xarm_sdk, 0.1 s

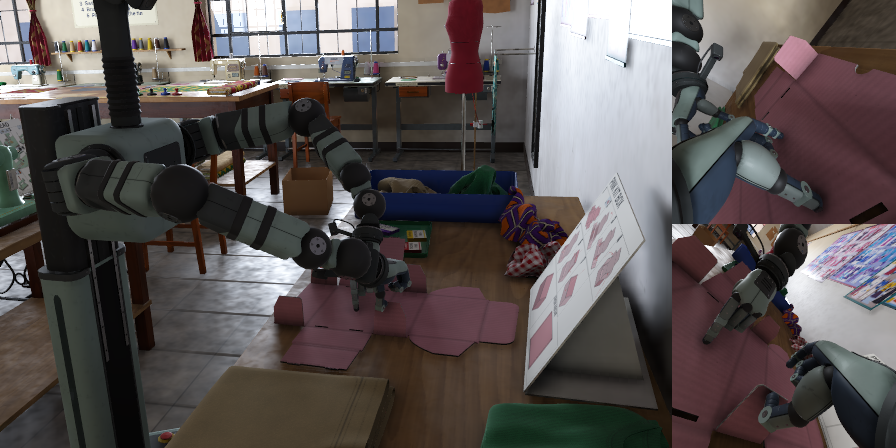R 629 -72 61, 12 33 -94, 32 88 35, 27, tips 15 13 90, 13 68 91, 5 37 63, -8 34 56. L 538 27 11, 1 -2 -100, -9 100 -2, 59, tips 13 11 103, 13 -85 105, 5 -36 63, -9 -34 56. Base. Camera 868 -1233 577, -27 92 -29, 96 27 -4
right.set_servo_cartesian([628.7, -72.0, 60.6, 159.5, 0.4, 160.1])
right.set_gripper_position(284)
right.move_thumb(14.5, 12.8, 90.0)
right.move_index(13.0, 68.1, 91.2)
right.move_middle(5.3, 36.5, 62.8)
right.move_ring(-8.2, 33.8, 55.5)
left.set_servo_cartesian([537.8, 26.6, 11.4, -178.9, 0.7, -175.0])
left.set_gripper_position(619)
left.move_thumb(13.4, 10.5, 103.3)
left.move_index(12.7, -85.1, 104.9)
left.move_middle(4.9, -36.4, 62.8)
left.move_ring(-8.6, -34.1, 55.6)
base.move(0.0, 0.0, 0.0)

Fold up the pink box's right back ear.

right.set_servo_cartesian([630.5, -47.3, 39.8, 164.2, 0.5, 159.9])
right.set_gripper_position(299)
right.move_thumb(14.6, 11.4, 89.8)
right.move_index(13.2, 67.5, 91.1)
right.move_middle(5.3, 36.5, 63.2)
right.move_ring(-8.1, 33.8, 55.9)
left.set_servo_cartesian([534.7, 28.6, -1.8, -178.8, 0.0, -174.7])
left.set_gripper_position(460)
left.move_thumb(18.2, -7.6, 106.9)
left.move_index(13.0, -74.7, 106.8)
left.move_middle(4.9, -36.4, 62.7)
left.move_ring(-8.6, -34.2, 55.6)
